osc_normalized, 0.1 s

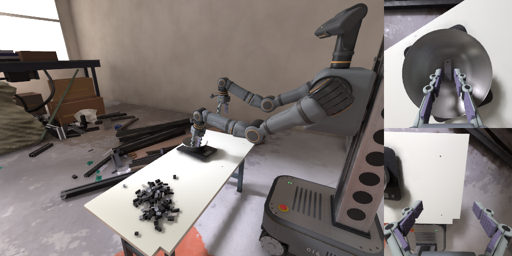R 641 -217 169, 0 0 -100, 0 -100 0, 106. L 682 77 45, 26 -16 -95, -50 -87 0, 28. Camera 113 950 553, 53 -77 -35, -83 -56 -2

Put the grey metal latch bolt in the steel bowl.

[0.000, 0.000, 0.000, 0.000, 0.000, 0.000, -1.00, 0.006, 0.002, 0.043, 0.000, 0.000, 0.000, 0.46]
